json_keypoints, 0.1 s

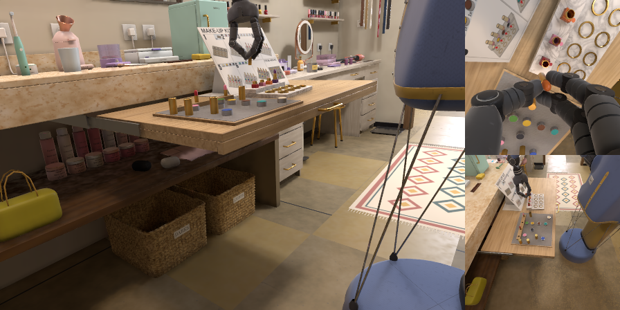R 655 -134 970, -12 2 -99, -96 -24 11, 0, tips 0 -10 175, 15 14 178, -15 0 173. Base. Camera 164 985 987, 44 -84 -31, -89 -44 -7
{"arm": {"points": [669.8, -137.0, 1089.4, 665.0, -131.6, 969.2, 645.7, -136.5, 971.4], "thumb": [0.0, -9.9, 174.5], "index": [15.2, 13.9, 177.9], "middle": [-15.2, 0.4, 173.5]}, "base": [0.0, 0.0, 0.000]}

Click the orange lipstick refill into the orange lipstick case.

{"arm": {"points": [655.9, -186.8, 1090.3, 650.7, -181.7, 970.1, 631.4, -186.6, 972.4], "thumb": [0.0, 9.2, 164.5], "index": [15.2, -10.0, 166.0], "middle": [-15.2, -8.8, 168.7]}, "base": [0.1, 0.0, 0.000]}
